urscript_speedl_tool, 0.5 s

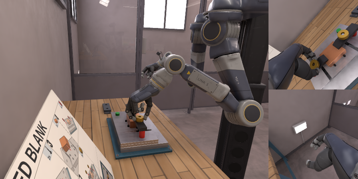R 98 274 1374, -45 79 -43, -69 0 72, 42, tips 15 18 124, 24 75 125, 6 75 125, -10 40 66, -21 39 59. L 28 284 627, 1 100 0, 100 -1 0, 24, tips 16 -26 124, 24 -64 126, 6 -66 125, -10 -40 61, -21 -39 55. Base. Camera 1212, 1 27 96, 100 -3 0

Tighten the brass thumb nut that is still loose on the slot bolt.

speedl(in_tool([0.001, 0.000, 0.000, 0.00, 0.00, 0.00]), a=5) # right
rq_move(144) # right
set_thumb([0.000, 0.000, 0.000]) # right
set_index([0.000, 0.000, 0.000]) # right
set_middle([0.000, 0.000, 0.000]) # right
set_ring([0.000, 0.000, 0.000]) # right
set_little([0.000, 0.000, 0.000]) # right
speedl(in_tool([0.000, 0.000, 0.000, 0.00, -0.02, 1.93]), a=5) # left
rq_move(230) # left
set_thumb([0.000, 0.000, 0.000]) # left
set_index([0.000, 0.000, 0.000]) # left
set_middle([0.000, 0.000, 0.000]) # left
set_ring([0.000, 0.000, -0.002]) # left
set_little([-0.001, -0.003, -0.005]) # left
set_base([0.000, 0.000, 0.000])
